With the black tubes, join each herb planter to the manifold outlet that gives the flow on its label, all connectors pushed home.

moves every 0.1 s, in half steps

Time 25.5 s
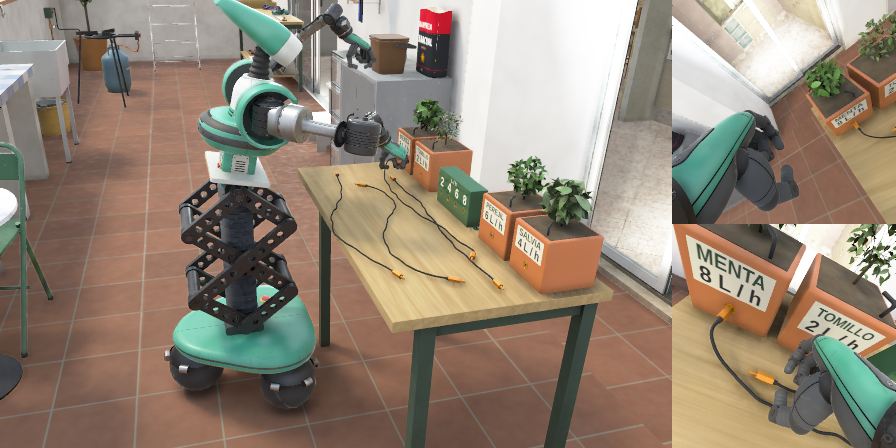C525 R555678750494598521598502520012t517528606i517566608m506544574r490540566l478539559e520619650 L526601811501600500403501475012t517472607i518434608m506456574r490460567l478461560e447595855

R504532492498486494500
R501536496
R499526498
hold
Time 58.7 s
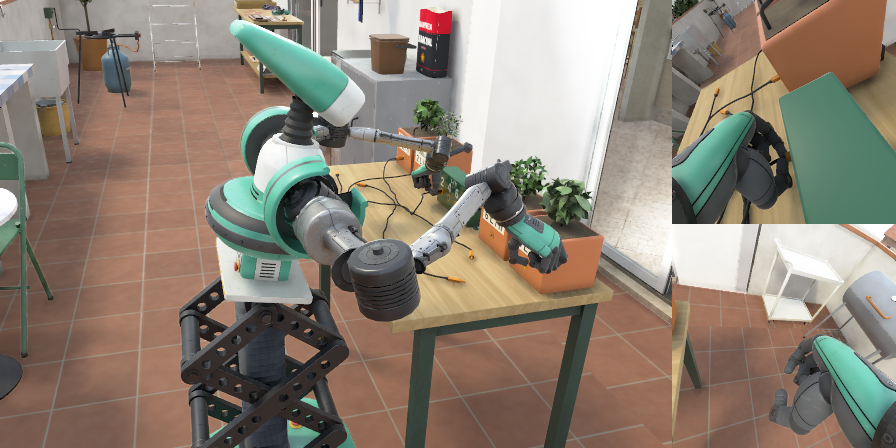C525 R599641504508598519593499464012t517528606i517566608m507544574r490540566l479539559e518610438 L580680699513599506538500408000t515462606i519447608m507455563r490456556l478458551e500622678

hold
L512502498
L504502499
L497502499
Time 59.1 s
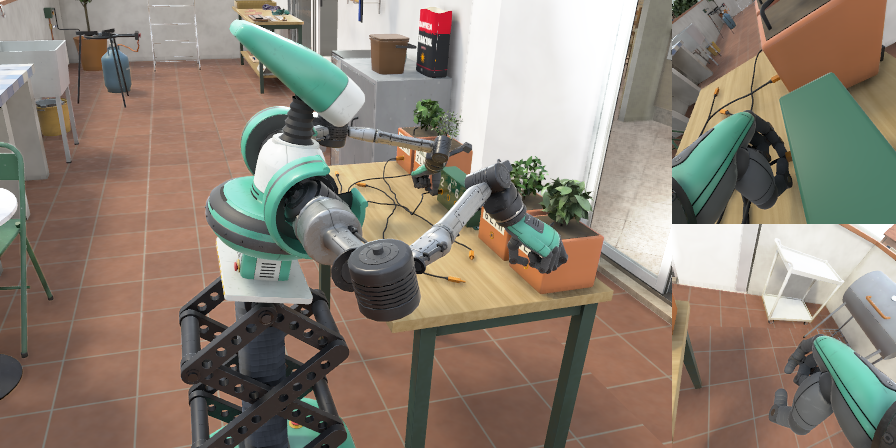C525 R599641504508598519593499464012t517528606i517566608m507544574r490540566l479539559e518610438 L580680699514599506538500407000t515462606i519447608m507455563r490456556l478458551e499622678

L493502498
hold
hold
hold
Lt505480489i504519488m500500501r500501500l500500501
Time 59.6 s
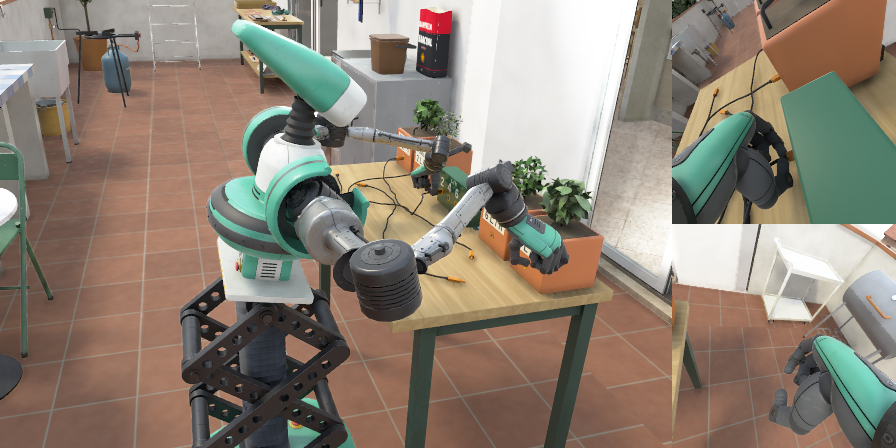C525 R599641504508598519593500464012t517528606i517566608m507544574r490540566l479539559e518610437 L580680699514599506537500407000t516462606i519448608m507455563r490456556l478458551e498622679

Lt504499509i499500509m500500502r500502504l501502502
Lt501526518i496468518m500501506r500502507l501502507
Lt499536515i496460514m500501510r500502508l501503506
Lt499537508i498463506l500501506
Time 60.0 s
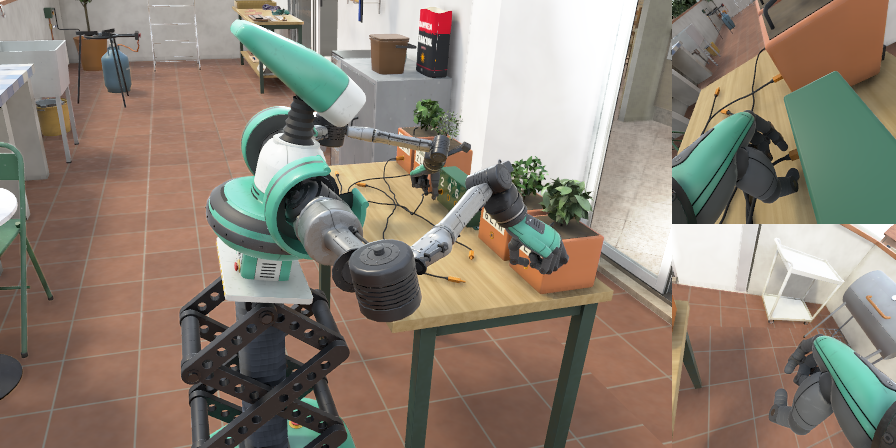C525 R599641504508598519593500464012t517528606i517566608m507544574r490540566l479539559e518610437 L579680699514599506537500407029t517482623i515421626m507456569r490459563l479461557e498622679

Lt498522501i500481500m500500506r500501503l500501502
Lt499509500i500493500r500500502l500500502
hold
hold
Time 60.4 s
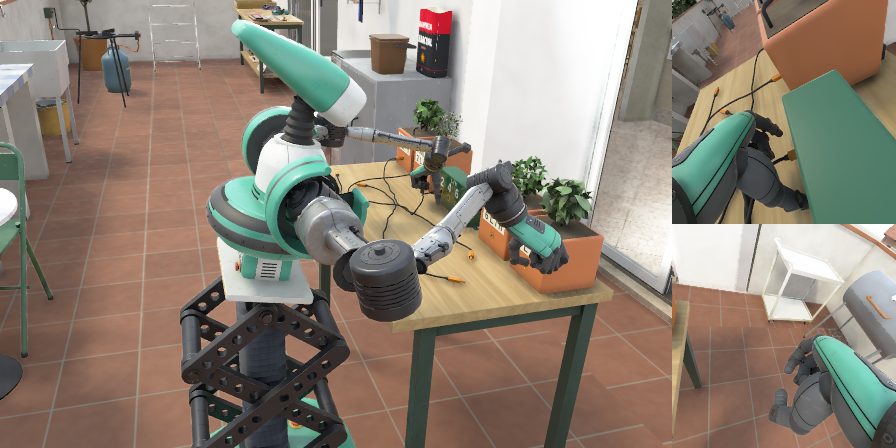C525 R599641504508598519593500464012t517528606i517566608m507544574r490540566l479539559e518610438 L579680699514599506537500407059t515504624i515403626m507456575r490460566l479461560e498622679

hold
L496490499
L491468499
L474448492
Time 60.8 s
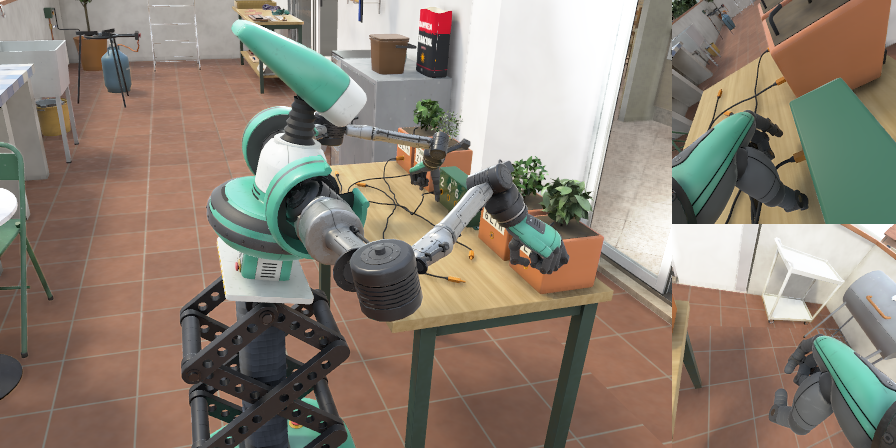C525 R599641504508598519593500464012t517528606i517566608m507544574r490540566l479539559e518610438 L578676699514599506537500407059t515503625i515403626m507456575r490460566l479461560e497621680

L447438486
L425438476500504500500
L414446463501508502500e422474526
L432462449499518503500
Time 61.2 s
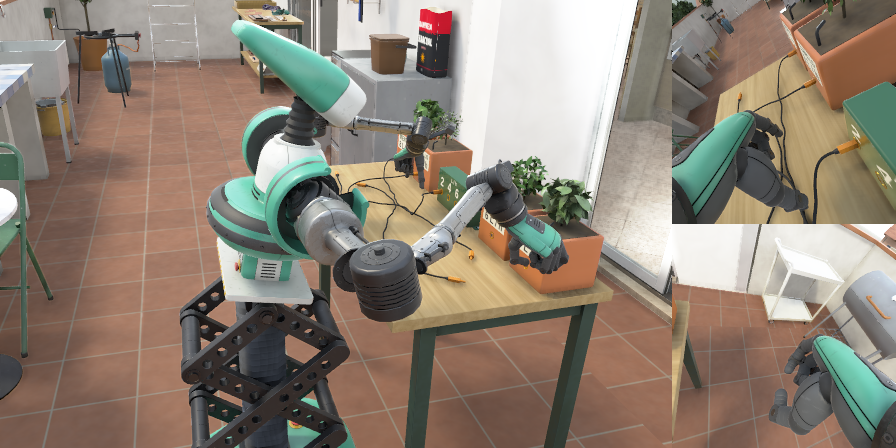C525 R599641504508598519593500464012t517528606i517566608m507544574r490540566l479539559e518610438 L563664693514599506533501406059t515503625i515403626m507456575r490460566l479461560e484616685

L469482437496530501500
L503496432496538501500
L517506429498540501500
L519506430497540499500
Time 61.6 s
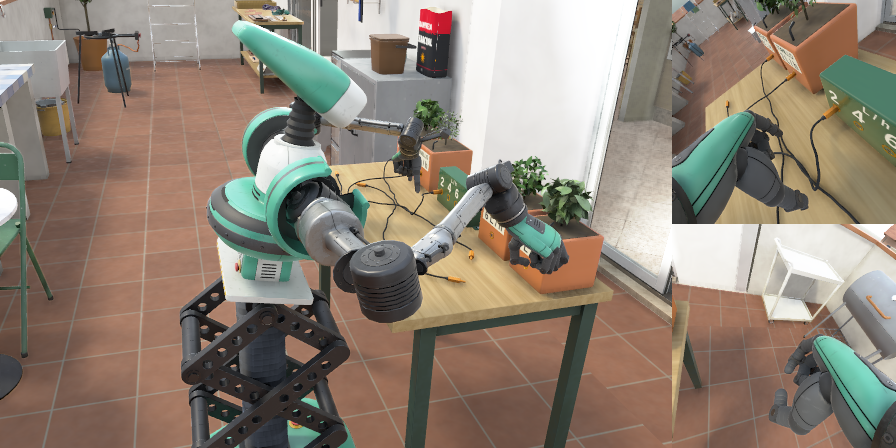C525 R599641504508598519593500464012t517528606i517566608m507544574r490540566l479539559e518610438 L563663678515599501507500400059t515503625i515403626m507456575r490460566l479461560e479615686

L519504430496540499500
L520504432496540499500
L520504432497540499500
L520504432497540499500
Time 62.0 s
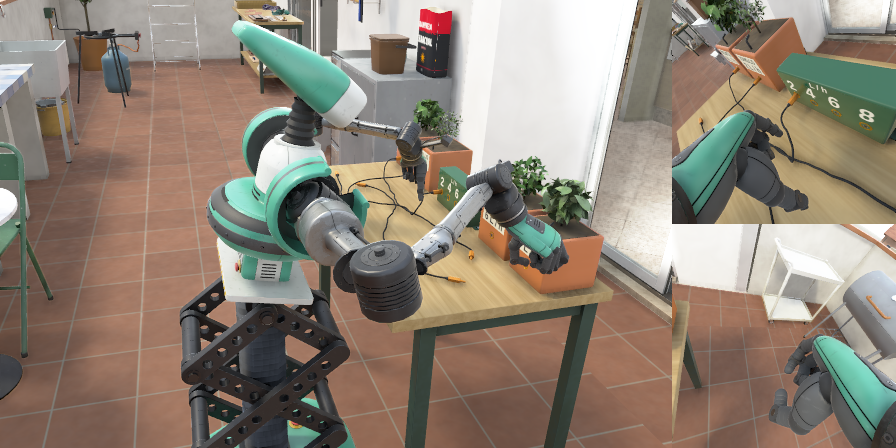C525 R599641504508598519593500464012t517528606i517566608m507544574r490540566l479539559e518610438 L568663664515599495478498402059t515503625i515403626m507456575r490460566l479461560e481616685

L522504432497540499500e512496498
L520506432497540499500
L520504432497540499500
L520506432496540499500
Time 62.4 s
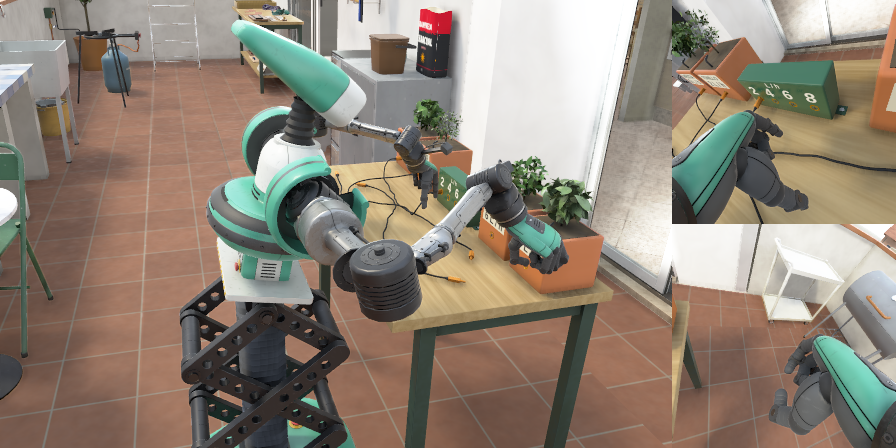C525 R599641504508598519593500464012t517528606i517566608m507544574r490540566l479539559e518610438 L572664649513599489451497413059t515503625i515403626m507456575r490460566l479461560e485616684

L522504434496540499500
L522504432497540499500
L520504432497540499500
L519504430497540499500e525498492
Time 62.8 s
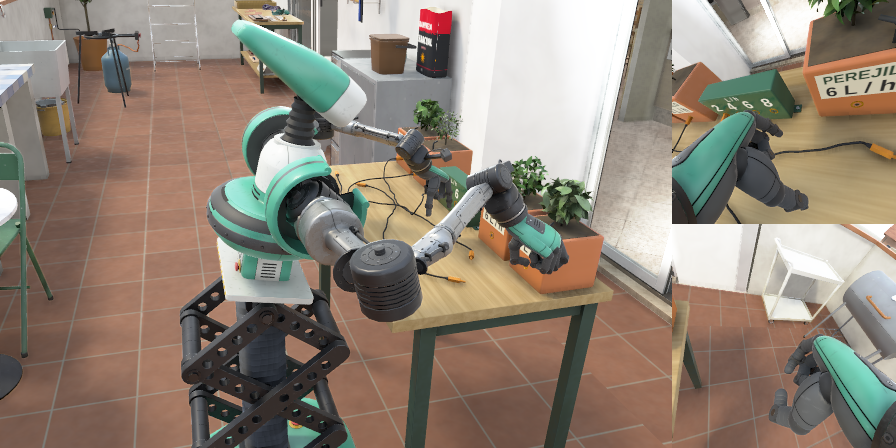C525 R599641504508598519593500464012t517528606i517566608m507544574r490540566l479539559e518610438 L577665635509598484428496431059t515503625i515403626m507456575r490460566l479461560e490617683

L520504432497540499500e527496491
L522504432497540499500
L522506432496540499500
L520506434496538499500
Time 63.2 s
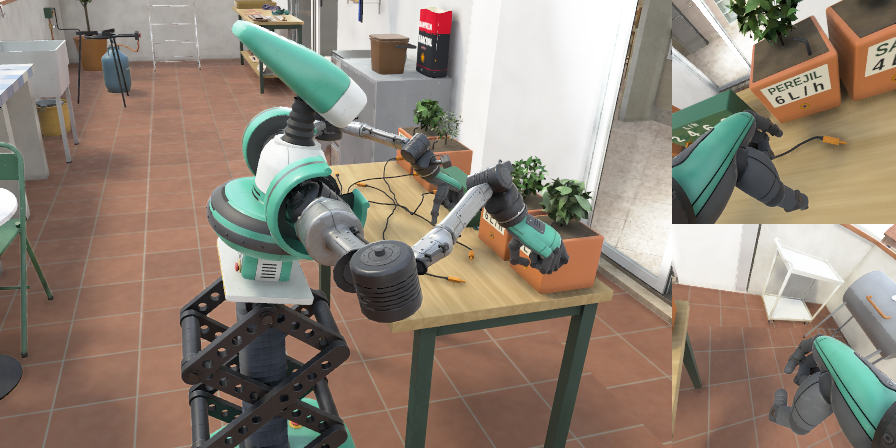C525 R599641504508598519593500464012t517528606i517566608m507544574r490540566l479539559e518610438 L581665620504598481411495455059t515503625i515403626m507456575r490460566l479461560e496617680

L519510437497538499500
L516526446497532499500
L512548460497522499500
L506560479497512499500e508518493
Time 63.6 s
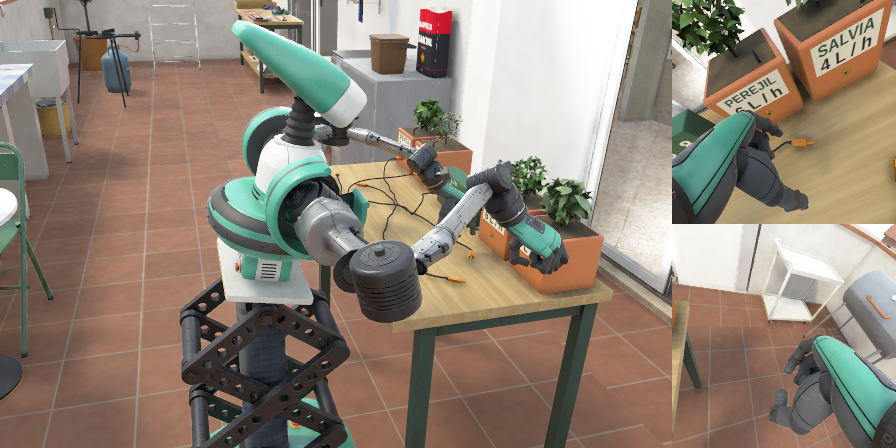C525 R599641504508598519593500464012t517528606i517566608m507544574r490540566l479539559e518610438 L584672610500598479404494474059t515503625i515403626m507456575r490460566l479461560e502620677

L501552491499506498500
L499534498
L498518501
hold
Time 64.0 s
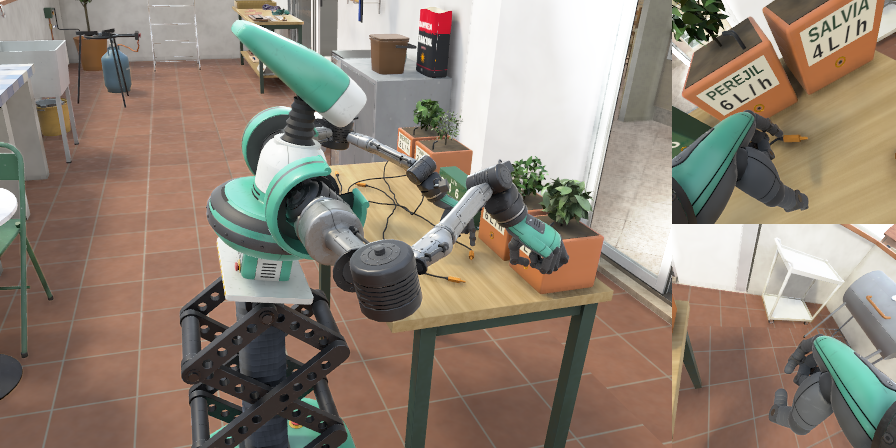C525 R599641504508598519593500464012t517528606i517566608m507544574r490540566l479539559e518610438 L584678609500598479403495476059t515503625i515403626m507456575r490460566l479461560e502623677

hold
L500500500
L503500501
L507502502
L509504503
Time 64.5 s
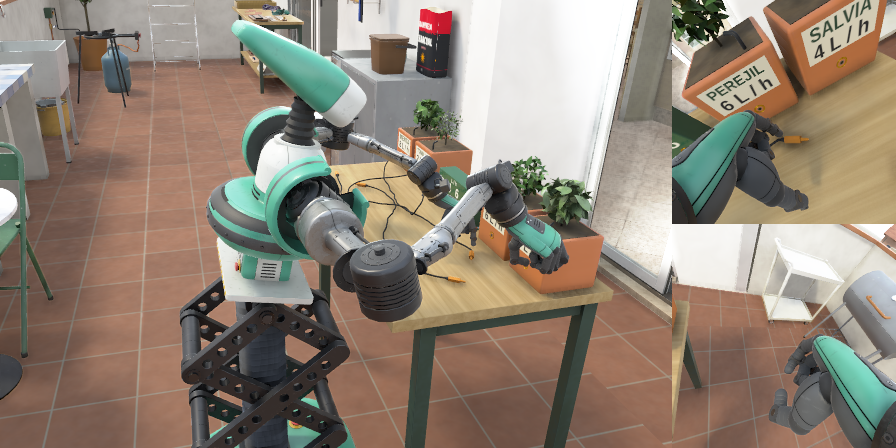C525 R599641504508598519593500464012t517528606i517566608m507544574r490540566l479539559e518610438 L585678610500598479403495476059t515503625i515403626m507456575r490460566l479461560e502623677

L510506505
L509506508
L508506506498500501500
L510504505
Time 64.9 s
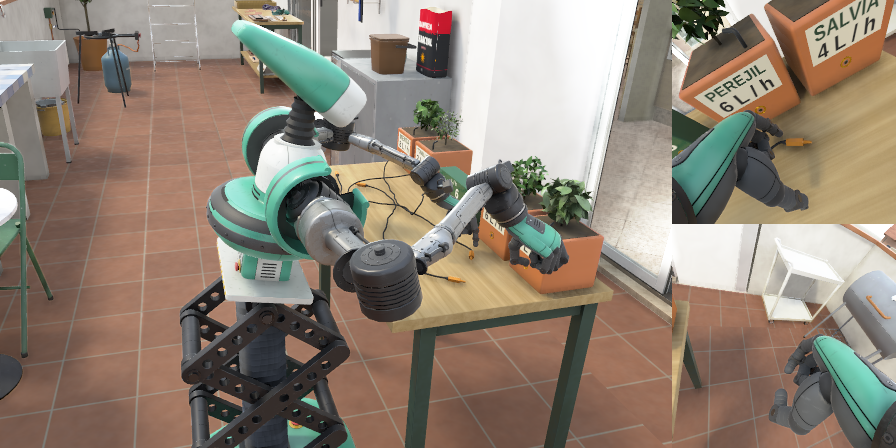C525 R599641504508598519593500464012t517528606i517566608m507544574r490540566l479539559e518610438 L587679611500598479403494476059t515503625i515403626m507456575r490460566l479461560e503623676

L510504505
L510506505
L508506504
L505508503
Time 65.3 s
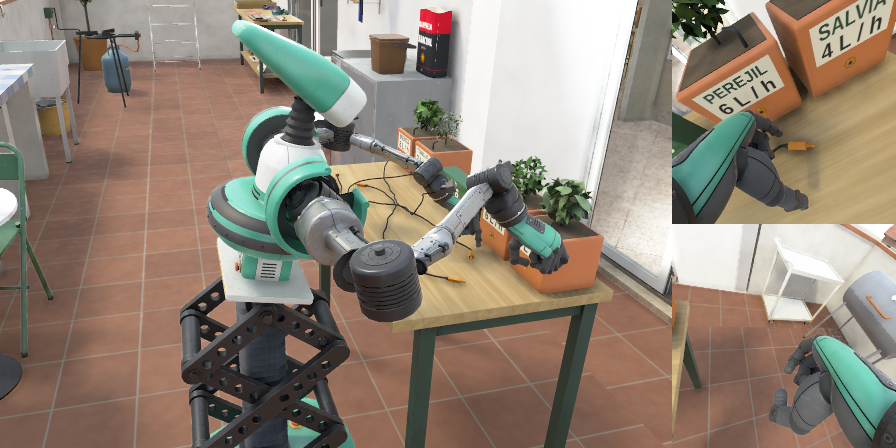C525 R599641504508598519593500464012t517528606i517566608m507544574r490540566l479539559e518610438 L589680612500598478403494476059t515503625i515403626m507456575r490460566l479461560e503624676

L502510499
L500514500
L500514500
L498514501
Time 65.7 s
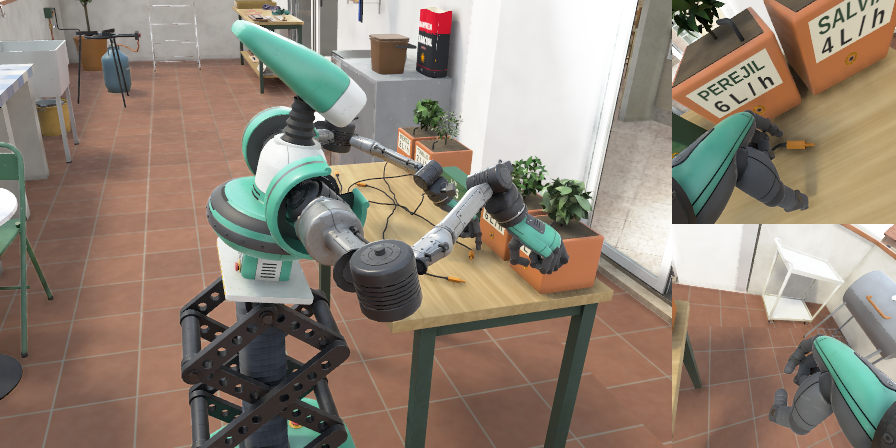C525 R599641504508598519593500464012t517528606i517566608m507544574r490540566l479539559e518610438 L589683612500598479403494476059t515503625i515403626m507456575r490460566l479461560e504625676

L497512499
L500512500
L500512500
L500512500
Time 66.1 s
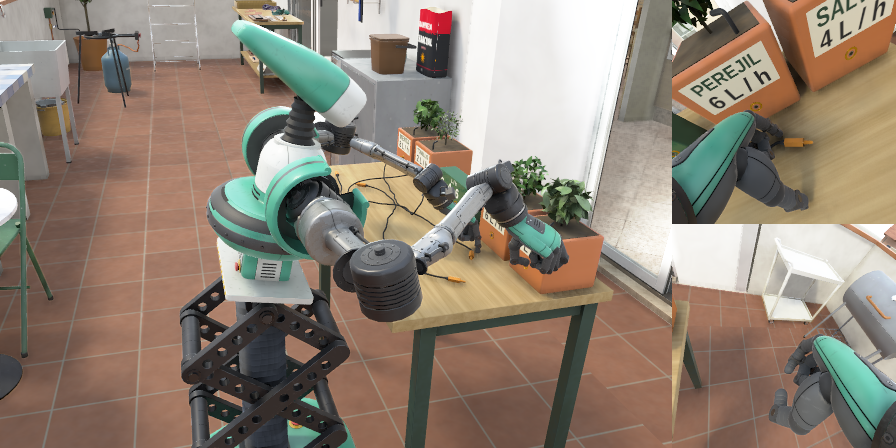C525 R599641504508598519593500464012t517528606i517566608m507544574r490540566l479539559e518610438 L589685612500598479403495476059t515503625i515403626m507456575r490460566l479461560e504626675

L500512500
L500500500
Li500500499
hold
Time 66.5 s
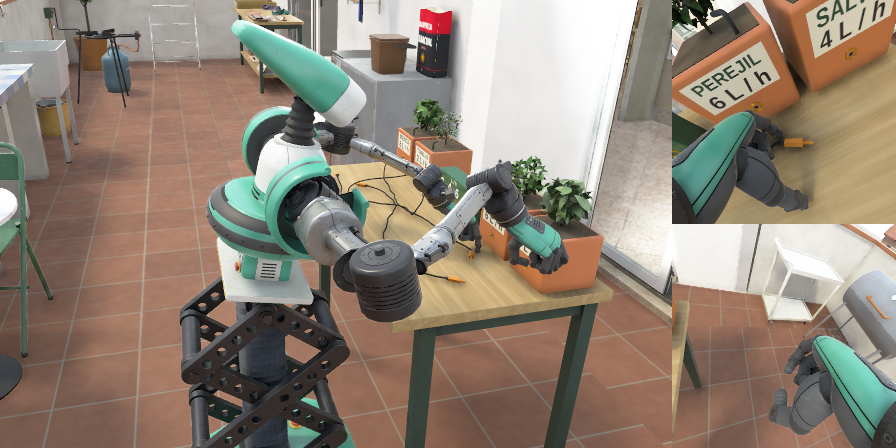C525 R599641504508598519593500464012t517528606i517566608m507544574r490540566l479539559e518610438 L589685612500598479403495476059t515503625i515403625m507456575r490460566l479461560e504626675

hold
hold
L498502501
L494502500t500496500i500507500
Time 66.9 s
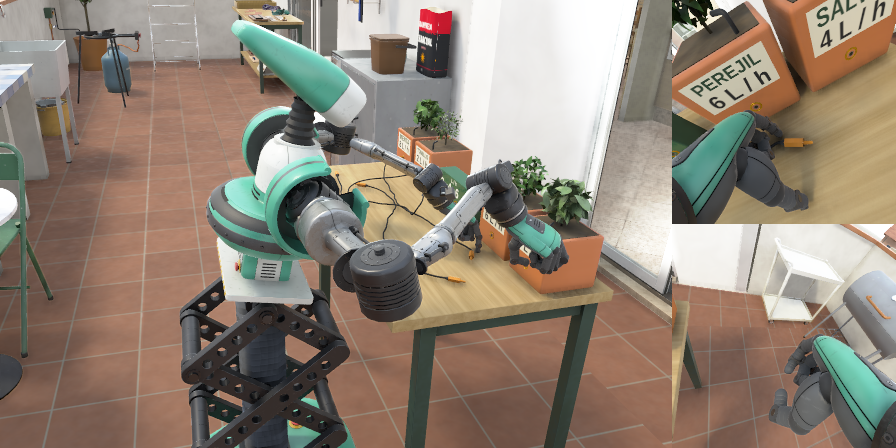C525 R599641504508598519593500464012t517528606i517566608m507544574r490540566l479539559e518610438 L589685612500598479403495476058t515503625i515403625m507456575r490460566l479461560e504626675

L484502497t500492499i500512492
L477502493t500489493i500514488
L472502492t500489487i501512484
L475492494t501489484i502510490
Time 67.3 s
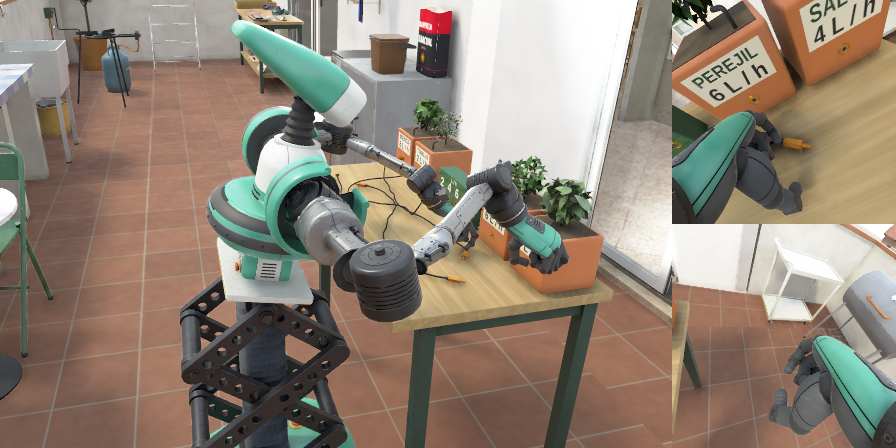C525 R599641504508598519593500464012t517528606i517566608m507544574r490540566l479539559e518610438 L584685611500598479403495476035t515489615i515422610m507456575r490460566l479461560e502626676

L484474497500502500500t501491488i502510495
L496468501499506498500t501488494i501509499
L506484504499514498500t501490498
L513500508499522498500t501494499i501505500
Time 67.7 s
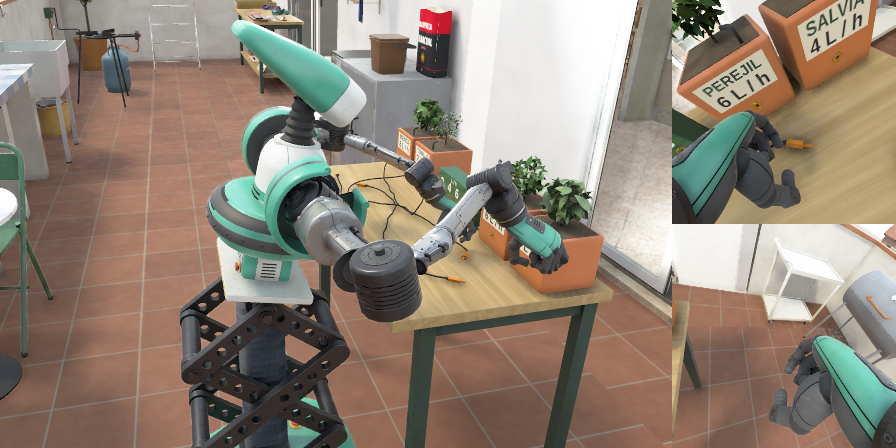C525 R599641504508598519593500464012t517528606i517566608m507544574r490540566l479539559e518610438 L584680611499598479402496483017t517476607i517432608m507456575r490460566l479461560e500624678

L516506510499524498500i500502499
L516508510499524496500t500497498i501508496m500500498r500500498l500500498
L515508508499524496500t500502500i500501500m499500500r500501500l501500500
L513510508499524496500t500498500i500499501
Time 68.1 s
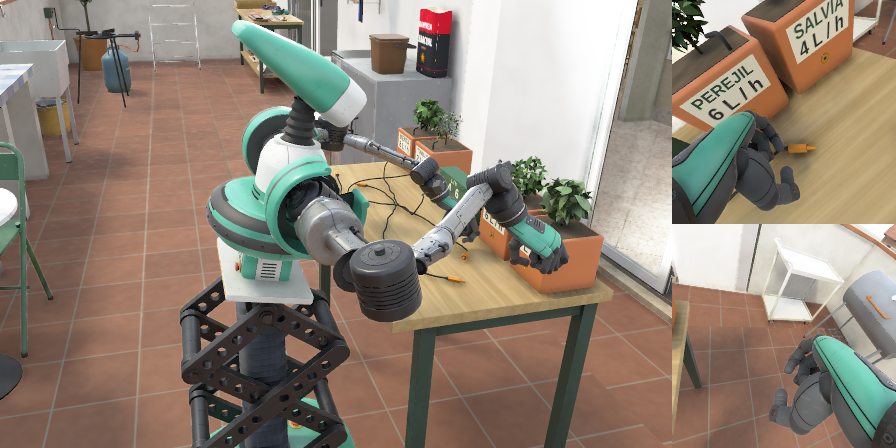C525 R599641504508598519593500464012t517528606i517566608m507544574r490540566l479539559e518610438 L587682613497598479400498500014t517475606i518436607m506456574r490460566l479461559e499624678

L513510508499522498500t501493498i501504499m500500499r500500499l500500499e502494499
L513510508499522498500t500499500i500499500m501500500r500499500l500499500e504492499
L515506508501522496500t500500501i499498501
L513508508501520496500m500500501r500500501l500500501
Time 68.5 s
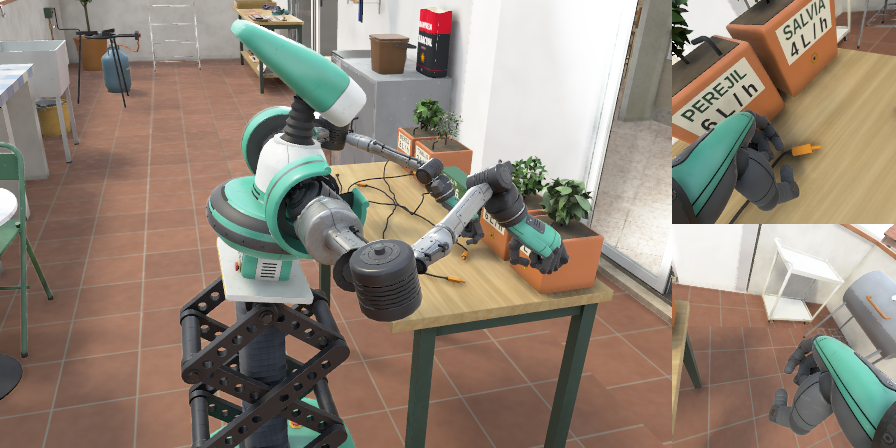C525 R599641504508598519593500464012t517528606i517566608m507544574r490540566l479539559e518609438 L590683614496598479401500517012t517472606i518435608m507456574r490459566l479460559e499623678

L511506507499516498500
L506506504499512498500
hold
L500502500500500500500
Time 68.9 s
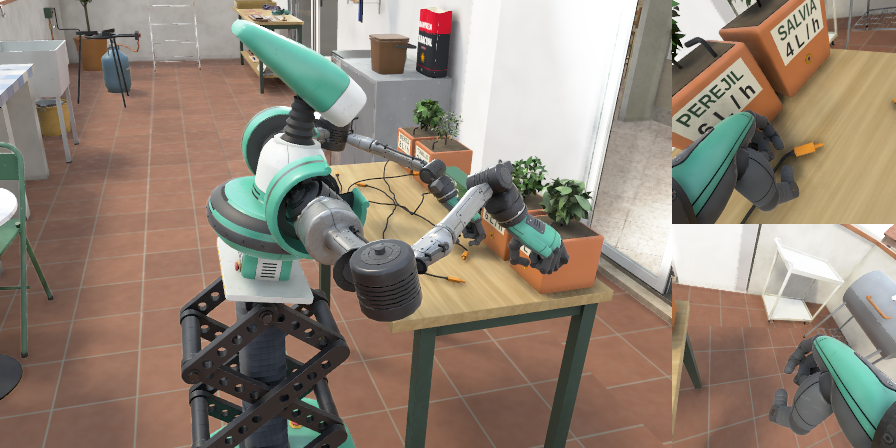C525 R599641504508598519593500464012t517528606i517566608m507544574r490540566l479539559e518609438 L591684615496598480403501524012t517472607i517434608m506456574r490460566l479461560e500624678

hold
hold
L501502497500504500500
L503504495500512500500
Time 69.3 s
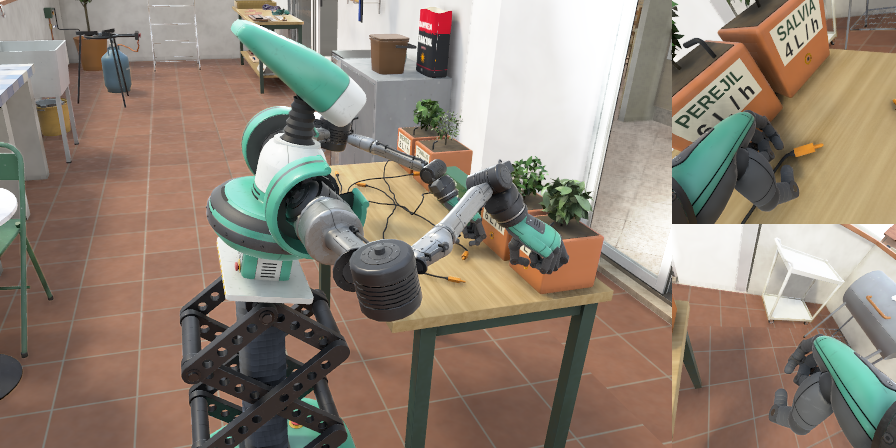C525 R599641504508598519593500464012t517528606i517566608m507544574r490540566l479539559e518609438 L591684615495598480403500525012t517472607i517434608m506456574r490460566l479461560e500624678

L502508493500518500500
L503508491500522500500
L503508491500522500500
L502510493500518500500
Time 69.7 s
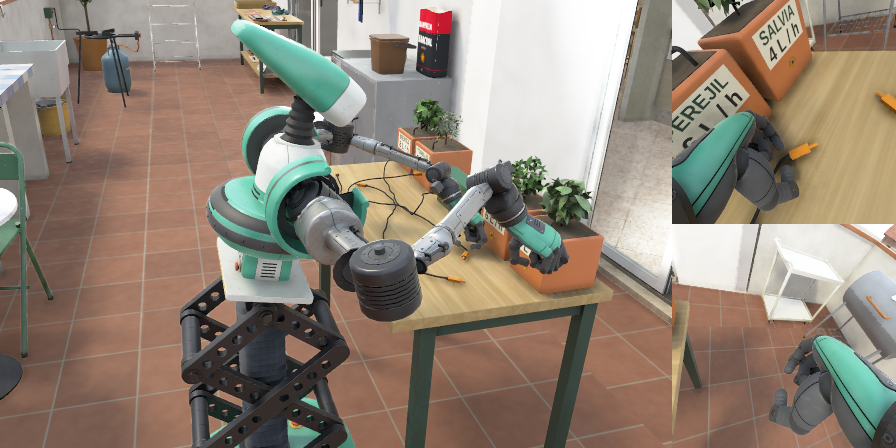C525 R599641504508598519593500464012t517528606i517566608m507544574r490540566l479539559e518609438 L592686613492598481408500540012t517472607i517434608m506456574r490460566l479461560e502625676

L501512497
L499512498
L499512498
L498514501
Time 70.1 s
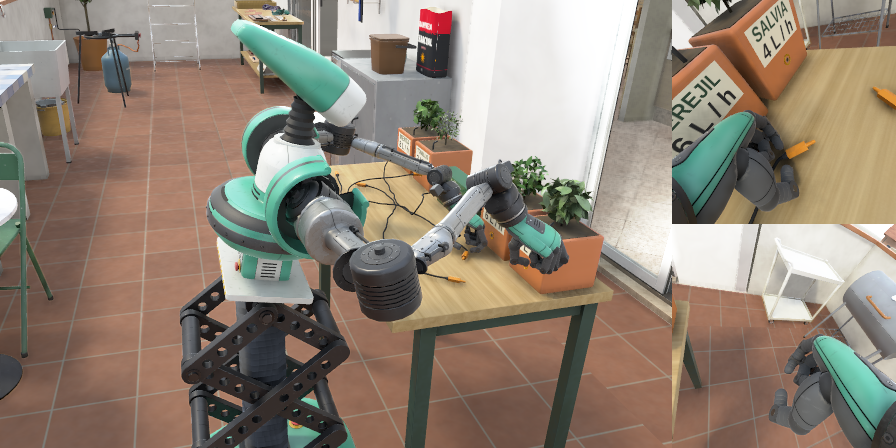C525 R599641504508598519593500464012t517528606i517566608m507544574r490540566l479539559e518609438 L592688613491598481409500542012t517472607i517434608m506456574r490460566l479461560e503626675

L500514500
L500512500
L500512500
L498512501
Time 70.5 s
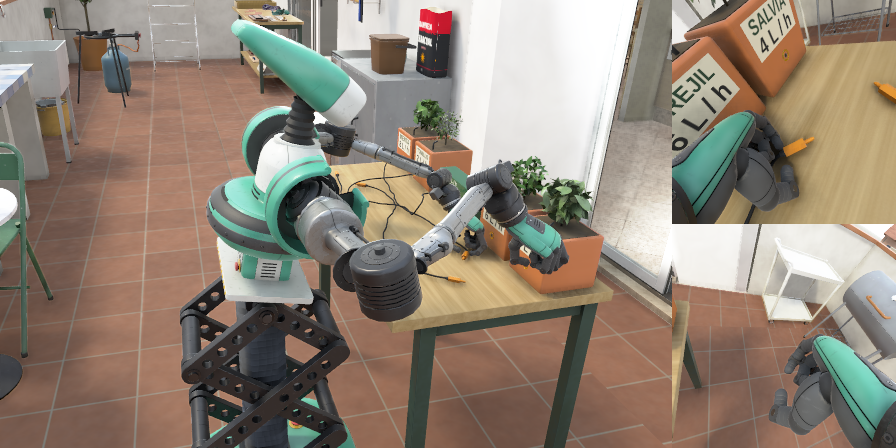C525 R599641504508598519593500464012t517528606i517566608m507544574r490540566l479539559e518609438 L592690613491598481409500542012t517472607i517434608m506456574r490460566l479461560e503627675

L500514500
L500502500
hold
hold
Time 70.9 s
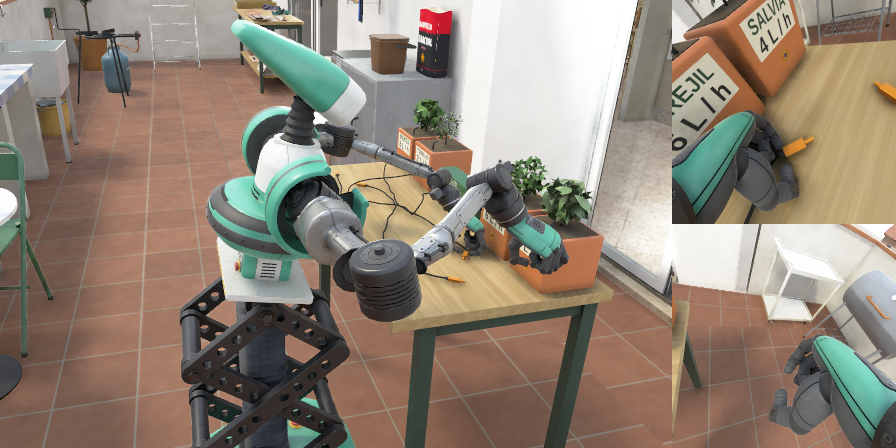C525 R599641504508598519593500464012t517528606i517566608m507544574r490540566l479539559e518609438 L592690613491598481409500542012t517472607i517434608m506456574r490460566l479461560e503627675

hold
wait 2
Lt500495500i501505500
hold
L502504499i501505500
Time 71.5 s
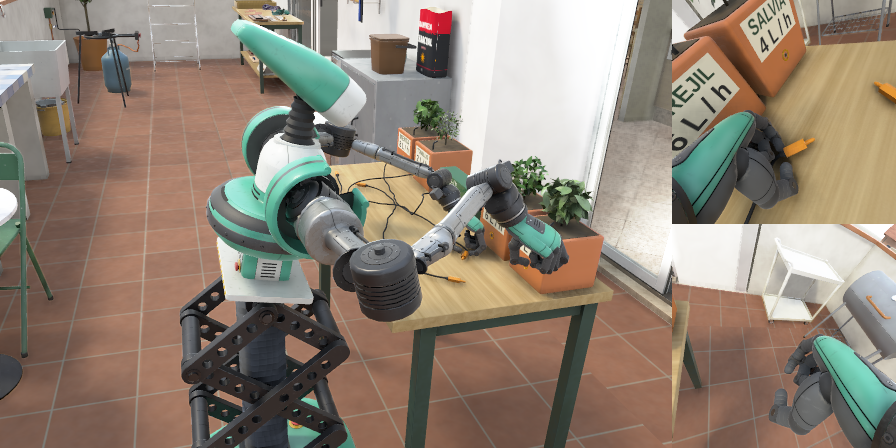C525 R599641504508598519593500464012t517528606i517566608m507544574r490540566l479539559e518609438 L592690613491598481409500541006t518468606i518438608m506456574r490460566l479461560e503627675

Lt500498500i500505500
Li500505500
L502504499t500498500i500505500
Lt500497500i501505500
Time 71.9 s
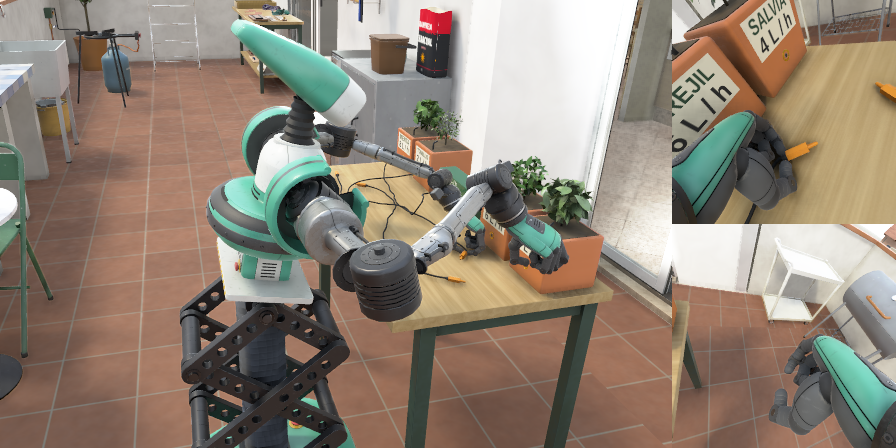C525 R599641504508598519593500464012t517528606i517566608m507544574r490540566l479539559e518609438 L593690613491598481409500541001t518466606i518444608m506456574r490460566l479461560e504628675

Lt500496500i501505500
Li501505500
Lt500497498i500504498
L499500498t501487493i502513492m500500497r500500497l500500498
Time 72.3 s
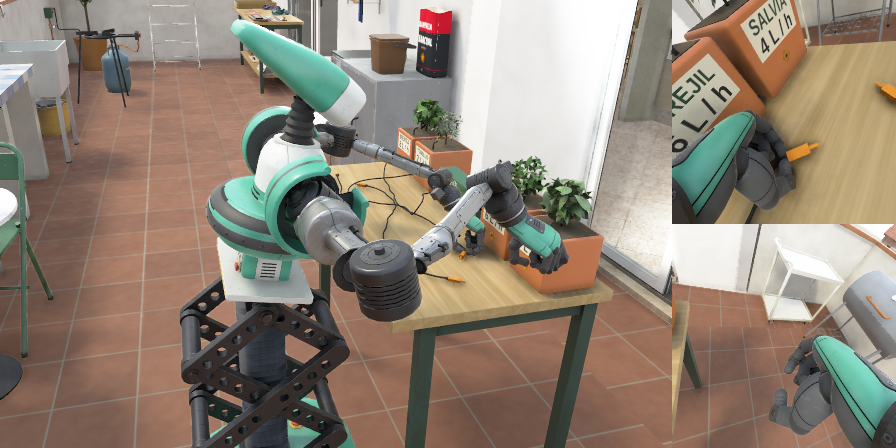C525 R599641504508598519593500464012t517528606i517566608m507544574r490540566l479539559e518609438 L593690613491598481409500541000t518465606i519446608m506456574r490460566l479461560e504628675

L497482499501494502500t503479486i505519485l501500497
L496458501499484503500t503477485i505521484m500500497r500500497
L492442507499474503500t503481489i504517488m500500497r500500497l501499497
L489442510497468503500t502486492i503514491m500500497r500500497
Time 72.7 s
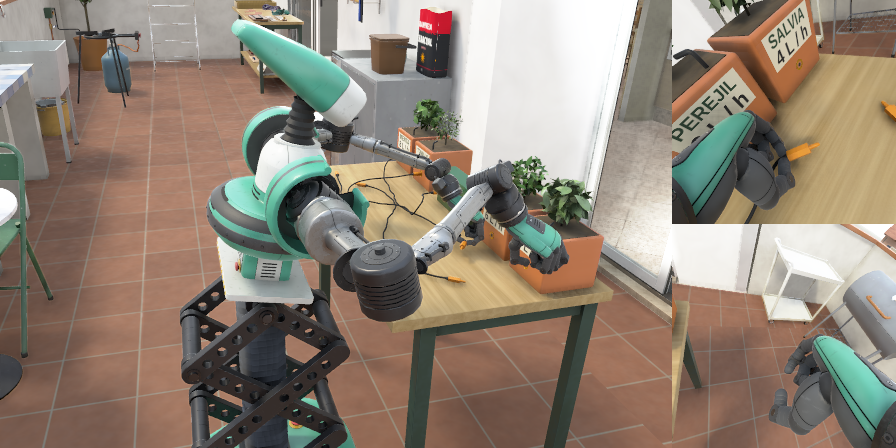C525 R599641504508598519593500464012t517528606i517566608m507544574r490540566l479539559e518609438 L591681613492598479404499529000t518463606i519448608m507456570r490460562l479460556e502625676

L487460517497462505500t501489494i502511493m500500497r500500497l500500498
L484482522498460507500t502486492i503514491m500500497r500500497l500500498
L480496523497460505500t502484490i503516489m500500497l500500498
L478498524497460505500t502484491i503515489m500500497r500499497l500499498
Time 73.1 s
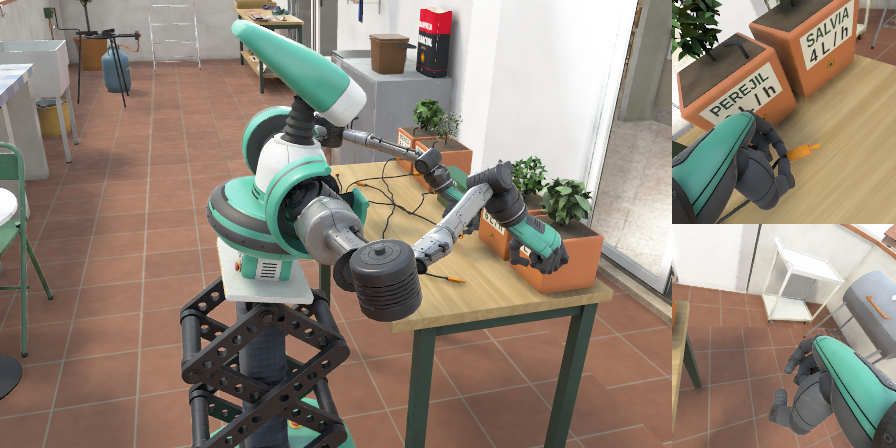C525 R599641504508598519593500464012t517528606i517566608m507544574r490540566l479539559e518609438 L588677618496597475400496500000t517463606i519447608m507456566r490460559l479460553e497622679

L478500524497460505500t502489494i502511493m500500497l500499498
L481500525497460505500t502489495m500500497l500499498e482492508
L481500525496462506500m500499498r499499499e484492508
L481500525497462505500l500499499e485494507
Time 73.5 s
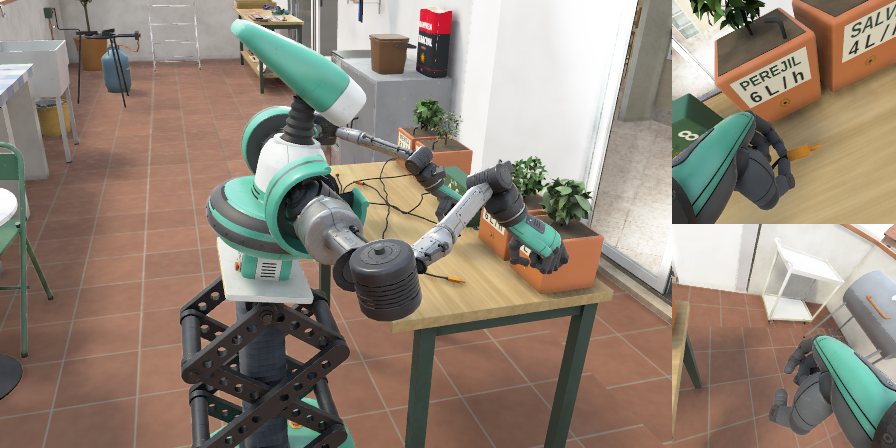C525 R599641504508598519593500464012t517528606i517566608m507544574r490540566l479539559e518609438 L584677623500596472404492472000t517463606i519447608m507456563r490459557l478459551e493621681

L478500524498460507500
L478498524498460507500r500498499
L478500524497460505500
L480500523497460505500
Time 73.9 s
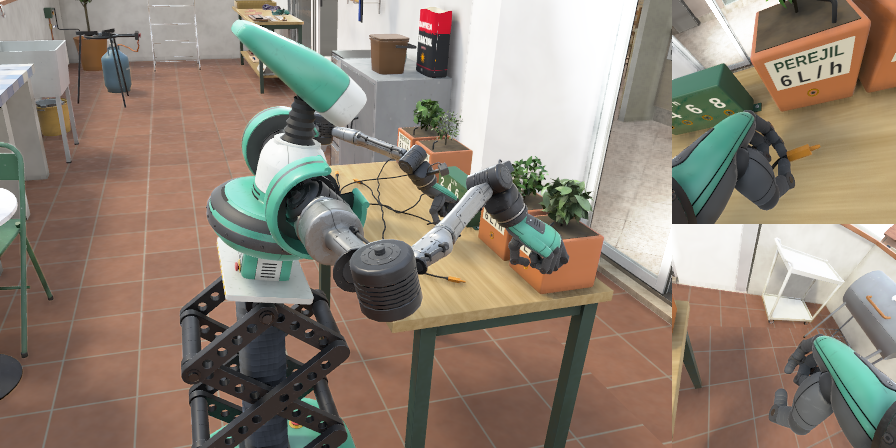C525 R599641504508598519593500464012t517528606i517566608m507544574r490540566l479539559e518610438 L580676628505595471417488446000t517463606i519447608m507455563r490457556l478458551e490621683

L480500523497460505500
L480500523498462507500
L481500525498462507500
L481498525497460505500
